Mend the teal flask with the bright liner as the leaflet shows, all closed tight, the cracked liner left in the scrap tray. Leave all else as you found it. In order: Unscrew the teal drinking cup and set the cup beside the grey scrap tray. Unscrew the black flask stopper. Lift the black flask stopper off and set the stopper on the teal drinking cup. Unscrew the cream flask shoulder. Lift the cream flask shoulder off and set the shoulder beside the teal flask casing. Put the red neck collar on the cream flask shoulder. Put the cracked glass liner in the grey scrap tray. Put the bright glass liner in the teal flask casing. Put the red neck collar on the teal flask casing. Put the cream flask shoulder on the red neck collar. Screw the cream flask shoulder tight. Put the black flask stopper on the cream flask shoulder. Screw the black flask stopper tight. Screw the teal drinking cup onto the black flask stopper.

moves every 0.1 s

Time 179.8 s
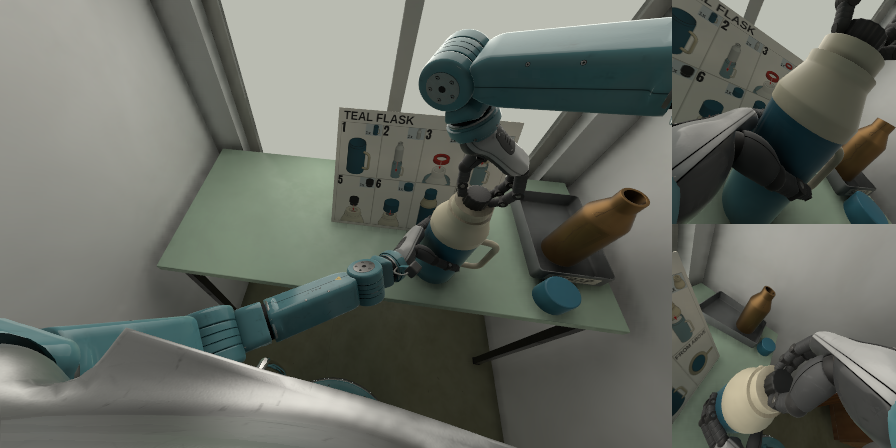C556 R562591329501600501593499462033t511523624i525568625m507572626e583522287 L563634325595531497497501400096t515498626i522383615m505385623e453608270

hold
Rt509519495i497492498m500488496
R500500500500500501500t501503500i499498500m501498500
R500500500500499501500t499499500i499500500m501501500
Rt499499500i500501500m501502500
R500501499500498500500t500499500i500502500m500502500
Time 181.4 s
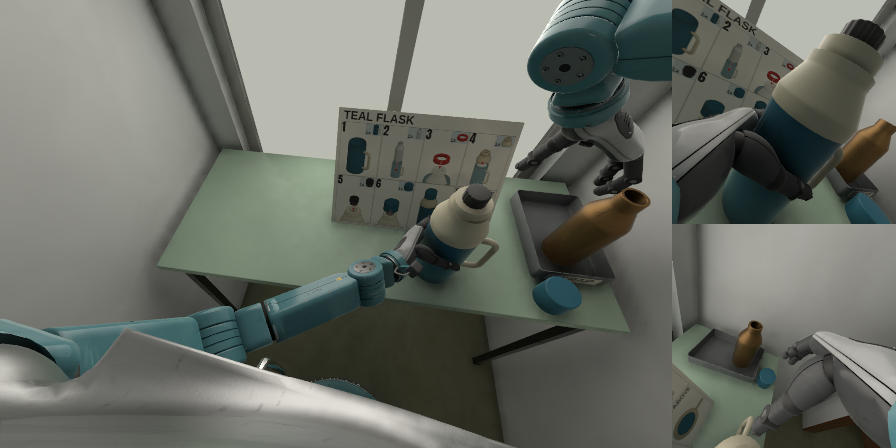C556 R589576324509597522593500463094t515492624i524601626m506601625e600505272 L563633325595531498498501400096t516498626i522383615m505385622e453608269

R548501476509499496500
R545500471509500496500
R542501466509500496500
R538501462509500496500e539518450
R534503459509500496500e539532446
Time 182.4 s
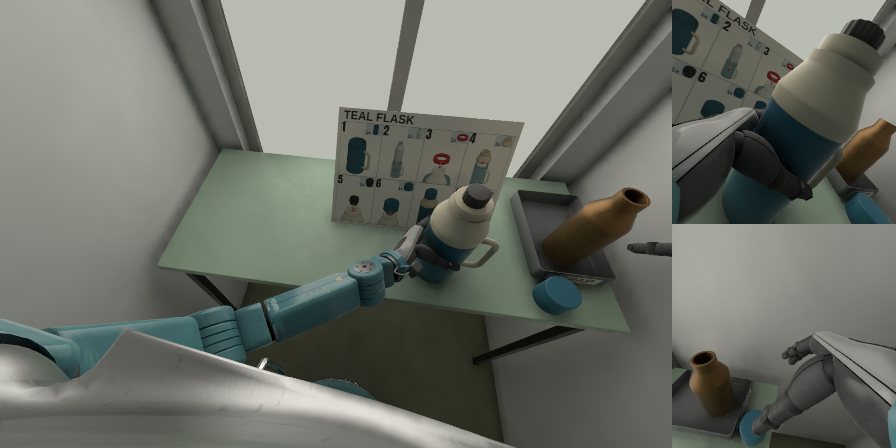C556 R622588293520583552593500465094t515492624i524601626m506601625e634530226 L563633325595531498498501400096t516498626i522383615m505385622e453608269

R503531495506500498500e502532490
R502527498505500498500e501531492
R501525499504500498500e499531493
R500525499504500498500e498531492
R500527499505499499500e495531491
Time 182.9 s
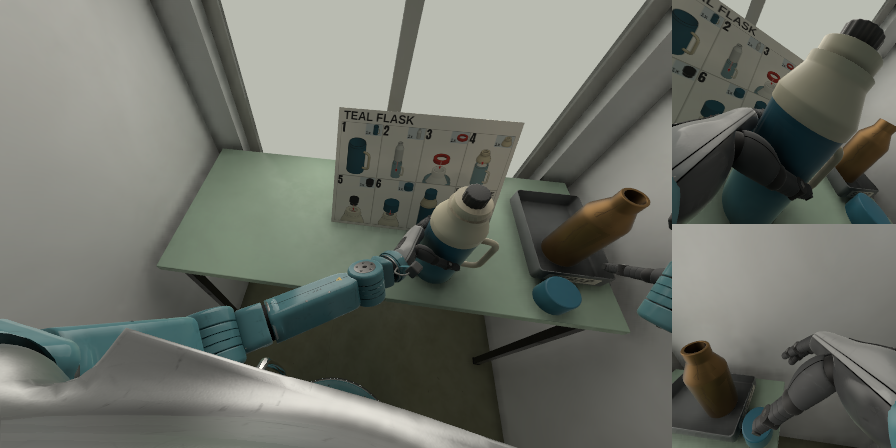C556 R623601293523578559594500465094t515492624i524601626m506601625e634547222 L563634325595531498498501400096t516498626i522383615m505385622e453608269

R500529499505499499500e494531490
R500530499505500498500e493532490
R499531499505500498500e491533490
R499537499506500498500e487538486 Lt499454495m498533502
R500544499508499497500e482543482
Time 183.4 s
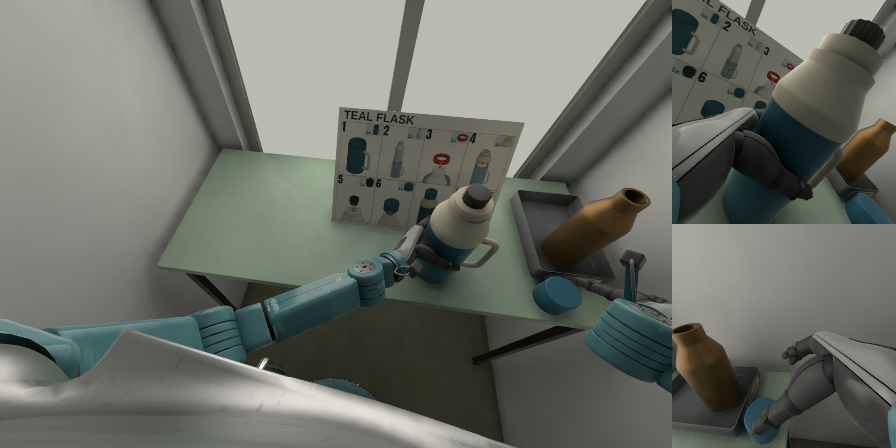C556 R623618293525570567594500465094t515492624i524601626m506601625e629564216 L563633325595531498498501400096t516498626i522383615m505385622e453608269

R500550498509499497500e475548477 Le502501496
R499553498509500497500e466551474
R499550498508500497500e462548475
R499542498507500497500e464539480
R499528499e474525487
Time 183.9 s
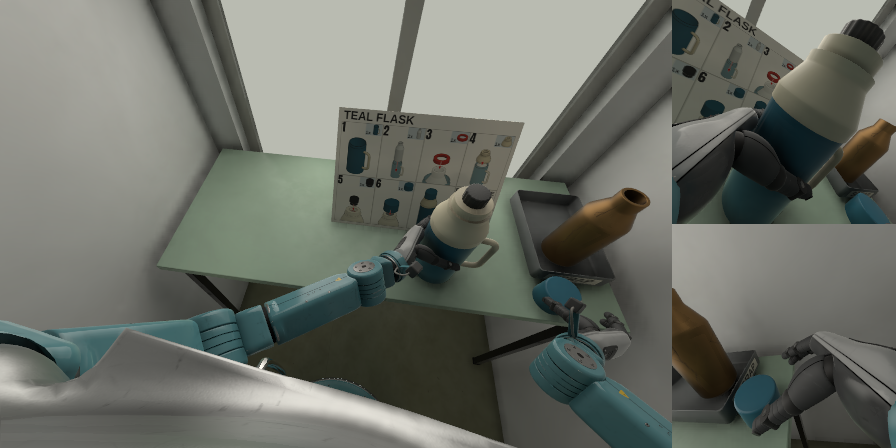C556 R623642292528559576594500466094t515492624i524601626m506601625e613588205 L563634325595531498498501400096t516498626i522383614m505384622e454608268

R499513500502499499500e487511494
hold
R499501500500500500500
hold
R500501502
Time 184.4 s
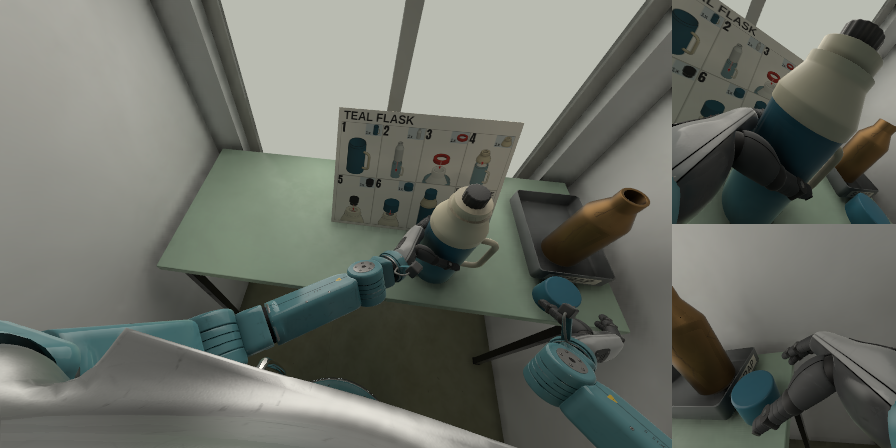C556 R623644292528558576594500466094t515492624i524601626m506601625e610591203 L563634325595531498498501400096t516498626i522383614m505384622e454608268

R502505507e494507502
R503509512e487513504
R504512514e484515506
R505512515e483514507
R506512516e483514508
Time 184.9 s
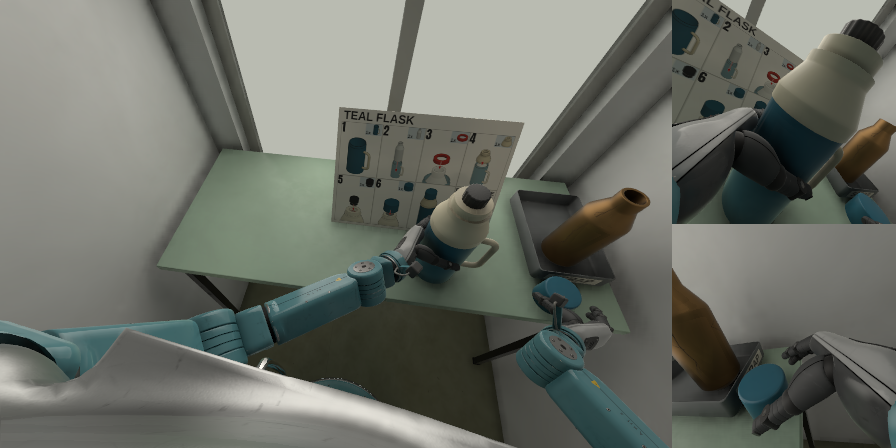C556 R625649299528558576594500466094t515492624i524601626m506601625e604597205 L563634325595531498498501400096t516498626i522383614m505384622e454608268

R506512516e483514509
R506511515e483513510
R505510512e484510509
R503506507e490506505
hold
